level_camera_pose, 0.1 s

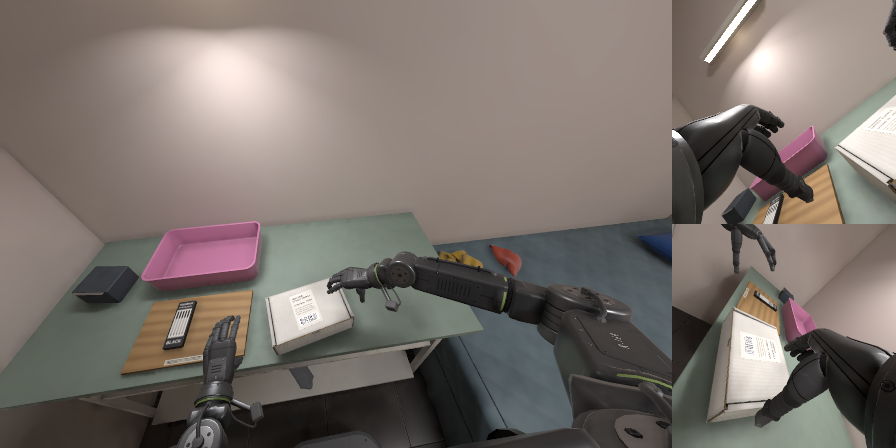R 29 591 333, -21 98 6, -95 -21 21, 81, tips 13 -10 103, 18 89 104, 3 89 105, -11 89 102, -24 87 86. L -240 578 208, -13 71 69, 13 71 -70, 81, tips 13 10 103, 18 -88 104, 4 -89 105, -11 -88 102, -24 -86 87. Base. Head -9 43. Camera 756, 0 68 73, 100 0 0
R507648333479598506405479521081t500500500i500500500m500500500r500500500l500500500 L440644302487571569513571430081t500500500i500500500m500500500r500500500l500500500 B500500500 E500500

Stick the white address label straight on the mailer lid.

R522644339471595510409469529081m500499500r500501500 L440645302487571569513570430081t500501500i500498500r500499500l500498499
